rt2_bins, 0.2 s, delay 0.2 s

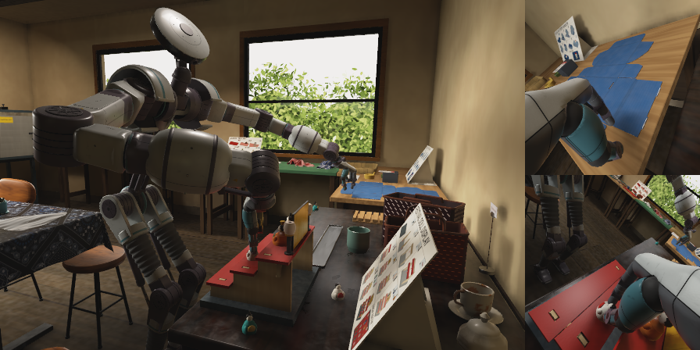R 569 -355 160, 0 2 -100, -37 93 2, 1, tips 22 43 153, 24 72 155, 9 56 78. L 698 868 122, 4 4 -100, -62 -78 -6, 19, tips 21 -31 153, 22 -85 155, 9 -54 92. Base. Camera 901 -1201 496, -34 93 -15, 94 34 1

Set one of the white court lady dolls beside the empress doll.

0 128 128 128 128 128 128 244 128 125 128 128 131 128 128 128 128 128 128 128 128 128 128 215 128 128 128 128 128 128 128 128 128 128 128 128
